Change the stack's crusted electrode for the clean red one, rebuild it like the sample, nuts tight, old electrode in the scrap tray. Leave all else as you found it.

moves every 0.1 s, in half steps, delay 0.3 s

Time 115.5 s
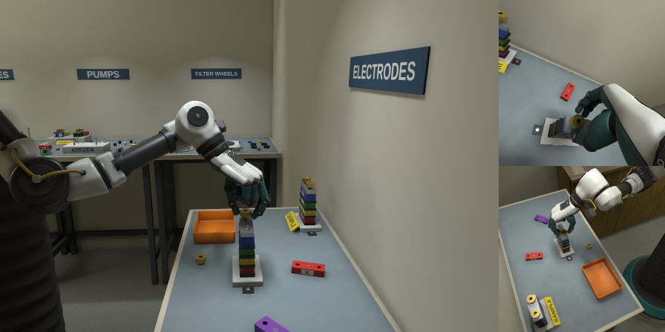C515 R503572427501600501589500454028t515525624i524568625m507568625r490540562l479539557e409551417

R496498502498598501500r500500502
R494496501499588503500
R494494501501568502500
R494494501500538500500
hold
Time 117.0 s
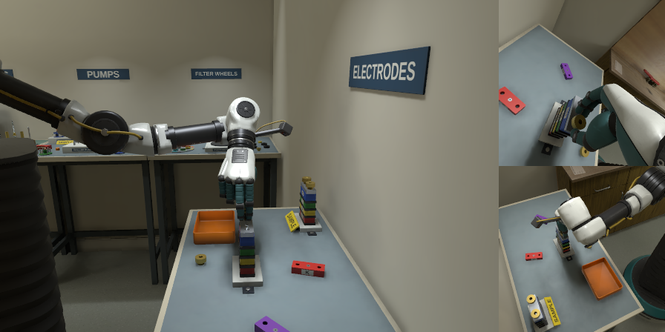C515 R503572428500600500492500400024t515527624i523566625m507565625r490540566l478539560e425531442

R497496499500498500500i500496500m499500499
R496496502500494500500i500496500
R496496502500476500500i500495500
R496496502500450500500t500506499i500498499m500496499r500500499l501500499
R496496500500424500500t501510498i499496498m500494499r500500497l501500497
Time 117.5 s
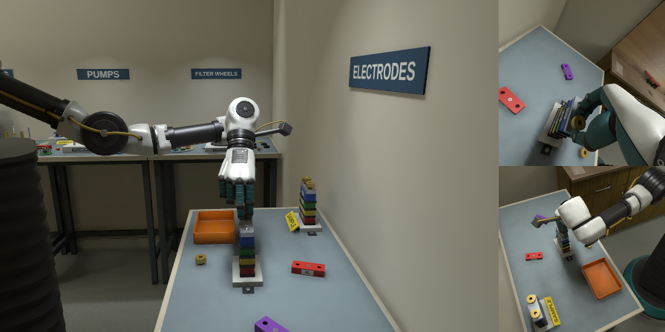C515 R503572428500600500495500400022t515525624i524561626m506563625r490540566l478539560e424532442

R496496502499404498500t500508498i499498498m500496499
R496496500501394497500t500508498i499496499m500496499r500500497l500500497
R496494500500390500500t499509498i499495499r500500497l500500498
R497494499500388500500t499511497i499493498m500495498r500500497l500500498
R497494499500388500500t499512497i499492497m500494497r500500497l501501498
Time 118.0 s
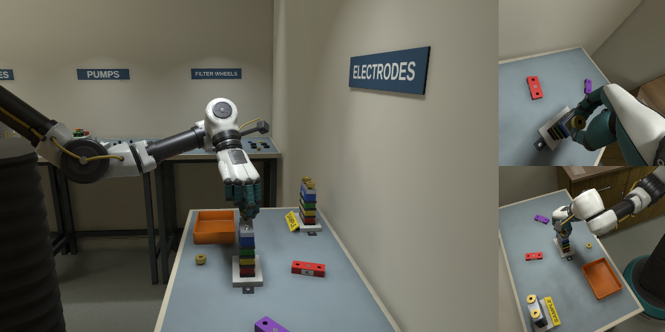C515 R503573428500600500559500419019t516527624i524562625m506561625r490540563l479539557e413548428

R496494500502390499500t499513496i499492497m500493497r500500497l501501498
R496494500502390499500t498514496i498491497l500501498
R496494500502392499500m500492497r500501498l500500498
R496492500500400500500l500500498
R496492497501406502500r499501498l500501498
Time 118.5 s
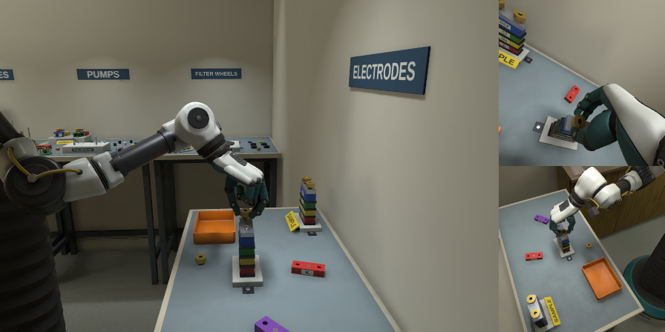C515 R503573428500600499600500505018t516529624i524562625m506562625r491540559l479540553e406547398

R496490497501408502500
R498490496503410501500
R498492496503414501500t502513497r500502499
R498492496501414502500
R496492497500424500500
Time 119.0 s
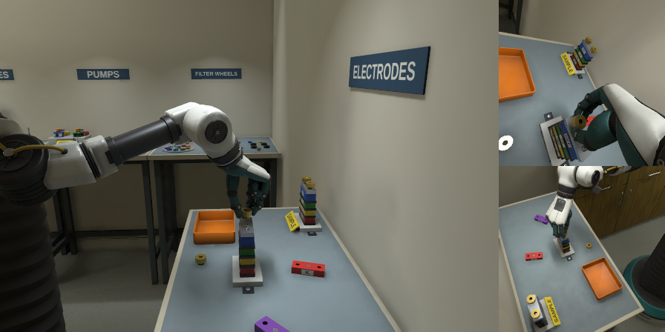C515 R503572428500600499562501578018t514529624i524561625m507562625r490541556l478541551e413536390

R496492500500454500500
hold
R495494498501498502500t501511497i499494498m499493497
Rt501509498i499495499
R496496500500500500500
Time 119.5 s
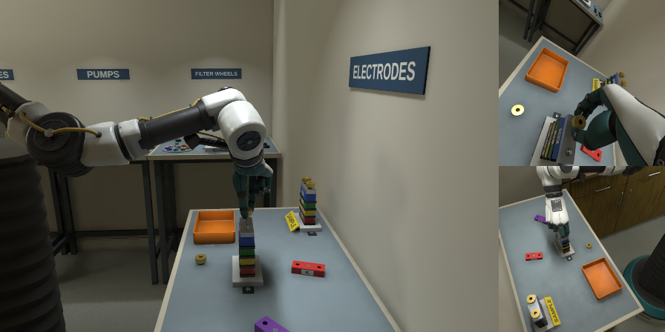C515 R503572428500600500516500599018t515528624i524561625m507562625r490543556l478542551e423529402

hold
hold
R496488500
R496474500
R495460498500504500500
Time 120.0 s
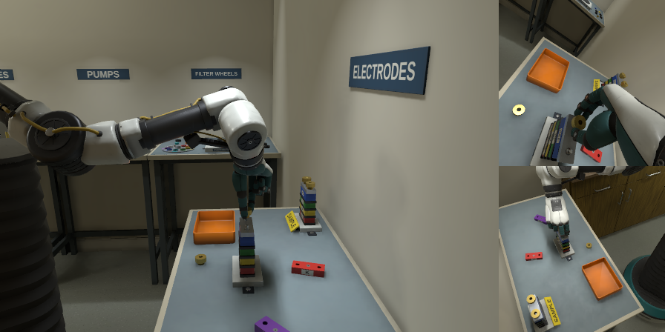C515 R503571428500600500516500599019t515527624i523561626m506561625r490543556l478542551e423529402

R490452498500512500500
R479468495500526500500
R469490493500540500500
R461512491500552500500t501512497
R459522490502560499500t501513496i499494498m500493497
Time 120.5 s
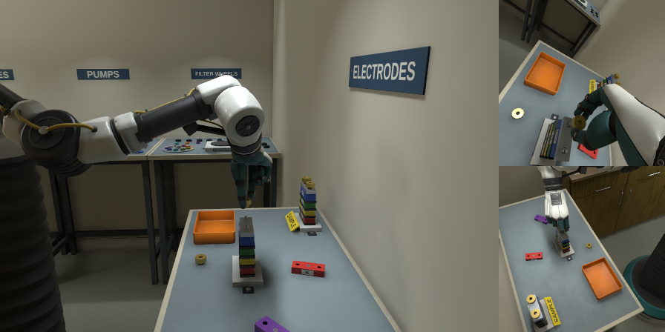C515 R502564427500600500525500597019t515527624i523561626m506561625r490543556l478542551e420529396

R457528491502562499500t501515496m500492497
R457528491500562500500
R458528493500560500500
R459528494502560499500m500492496
R459530494503560501500
